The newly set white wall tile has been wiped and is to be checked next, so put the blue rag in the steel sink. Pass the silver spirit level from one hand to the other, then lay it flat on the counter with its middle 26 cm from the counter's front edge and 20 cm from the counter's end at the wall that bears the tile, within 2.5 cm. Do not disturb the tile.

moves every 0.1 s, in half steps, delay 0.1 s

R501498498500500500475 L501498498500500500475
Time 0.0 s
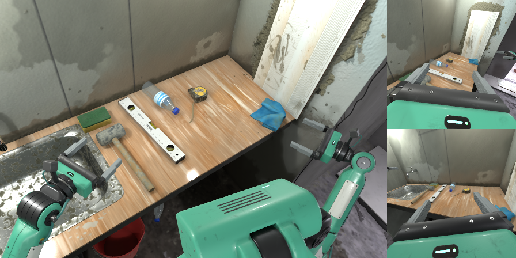C552 R612699408416507554554493584110e626760320 L456682366549509587587504451110e403733249

R503504510497504497500 L493492508497496501500
R505512530493508491500 L482478523492488503500
R507522552487514484500 L469466539487482506500
R510530571482518480500 L459456553482476508500
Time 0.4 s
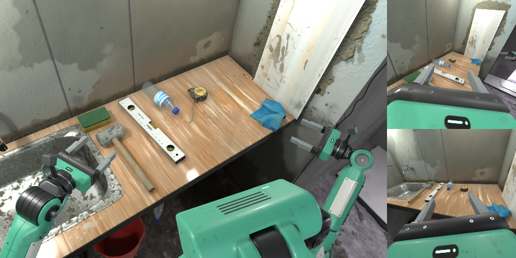C552 R613702415420515558558494581085e629759322 L452678371542515589590504457085e401730256

R512534578479522478500 L454450561480472507500
R513534581479524478500 L454446561478470506500
R514534579478524480500 L457448554478470506500
R514534579476524480500 L460450546477470504500
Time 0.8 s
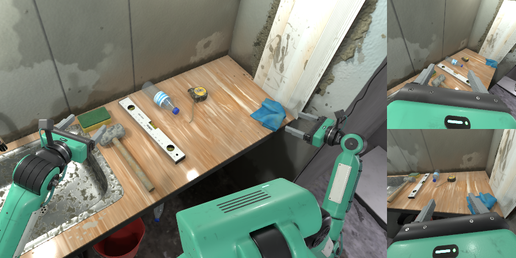C552 R615710432433536565569496572085e638753328 L443668384523531592597503475085e398716275

R512534576476524480500 L466454536478470502500
R512534576475524481500 L474458528478470502500
R512538578474524483500 L480460518478470502500
R511540580474524483500 L487464510478472500500
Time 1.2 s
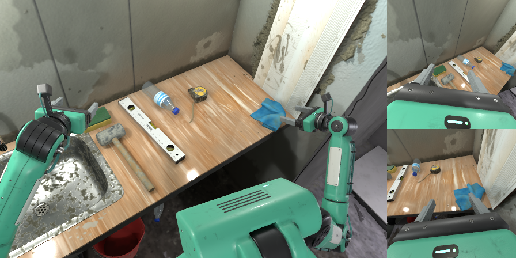C552 R618718448450556566580499561085e645744339 L437660391503546589600501496085e398701289

R506544580474522485500 L494468500477472497500
R503546577476522486500 L499470491477470497500
R499550566482518491500 L503472486479472498500
R491550550491510494500 L507474483480474496500e512438535
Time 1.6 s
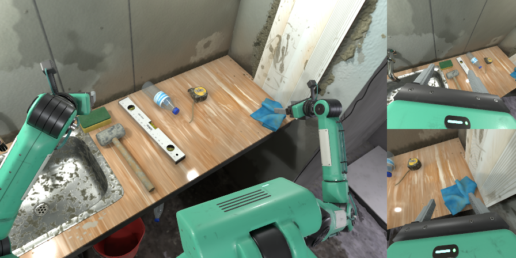C552 R619728465465571562587500549085e649737351 L437654391487560579599501516085e400687299

R487544533 L507478483483476495500e504430521
R487534521 L506480485484480496500e497426507
R491522511 L503486486489484496500e499440504
L503488488491488496500e499456504
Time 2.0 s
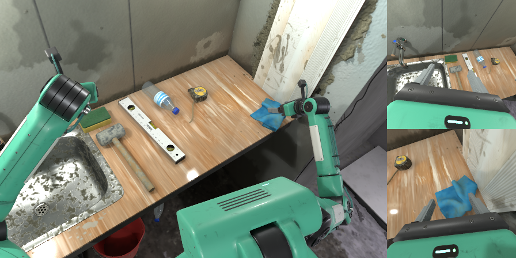C552 R617736470467572561588500547085e647737353 L438650389478568570596501529085e400676302

R498500499500500500500 L502492490494492498500e501474503
hold
hold
hold
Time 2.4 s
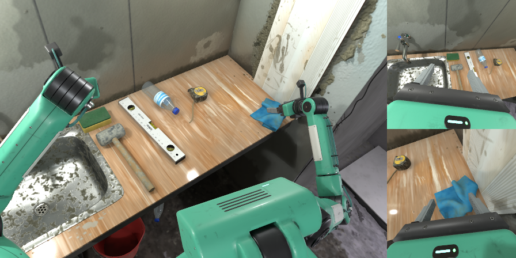C552 R616736471467572561588500547085e646737354 L439649388476570567594500534085e400670302

hold
hold
R500496496
R500494494 L500498496
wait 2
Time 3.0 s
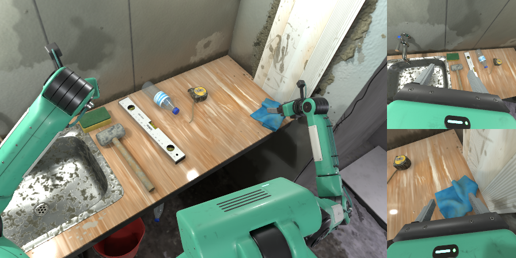C552 R616736470467572561588500547085e647737354 L439649388476570567594500534085e400670302

L500498496
hold
R500498500
R498512510500506500500
R497532523500510500500e470518516
R497550529498510499500e441540519
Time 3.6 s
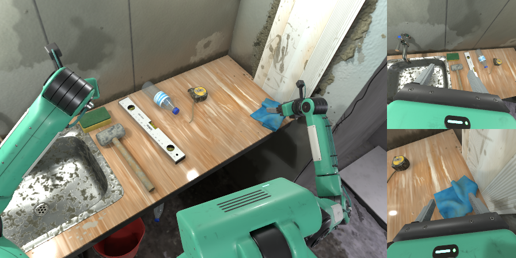C552 R616738472469572562589500545085e646737354 L439649388476570567594500534085e400670302

R495558528498508499500e423550521
R494558521500506500500e425548515
R493550512e437538507
R495538507e460522503
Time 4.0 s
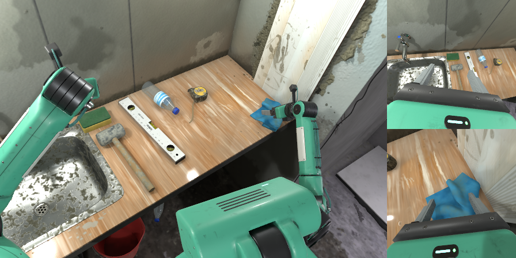C552 R615750478472573563591501541085e633746357 L438649388476571567594500534085e400670302

R497526503501500498460
R497516501501500498460
R498508499500500500490
R499508497497500501490
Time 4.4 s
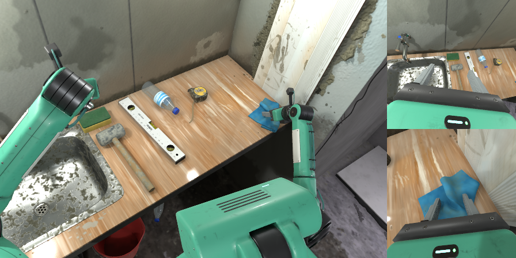C552 R615755479472572564591499541048e628749357 L439649388476570567594500534085e400670302

R501506498497500501490
R499506497497500501490 L501498498
R499506497497500501490
R499506497497500501490
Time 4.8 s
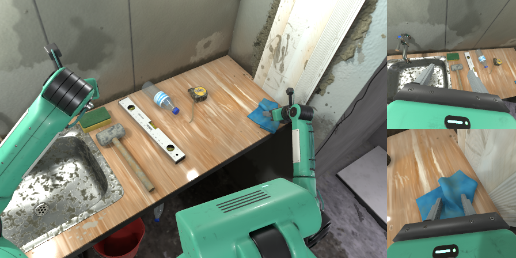C552 R615755479472572564591499541039e627749358 L438649388476570567594500534085e400670302

R500506496497500501490
R498506495497500501490
R497506497497500501490
R497506497497500501490
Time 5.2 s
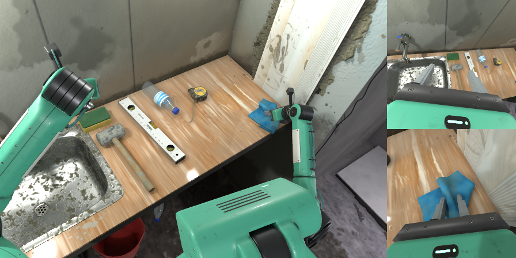C552 R615755479472572564591499540020e628749358 L438649388476570567594500534085e400670302

R499506497499500502490
R499506497499500502491
R500508496497500501494
R499508497498500499494
